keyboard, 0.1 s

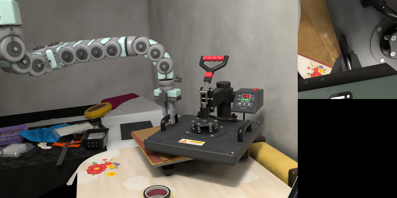R 59 427 1312, 1 100 1, 83 -1 -56, 22. Base. Camera 1382, -2 24 97, 100 8 0

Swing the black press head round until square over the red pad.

> a4 w16 e3 x6
